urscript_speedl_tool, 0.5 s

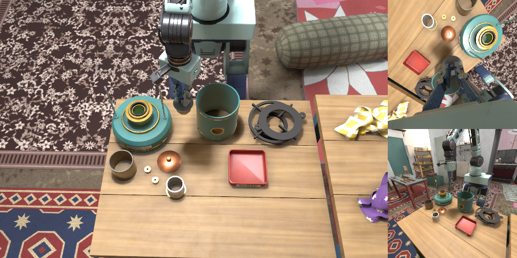R -55 866 632, 0 100 1, -86 -1 52, 12. Base. Camera 1134, -2 86 52, 100 3 0

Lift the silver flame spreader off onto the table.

speedl(in_tool([0.000, -0.012, 0.229, 0.00, 0.00, 0.00]), a=5)
rq_move(255)
set_base([0.000, 0.000, 0.000])
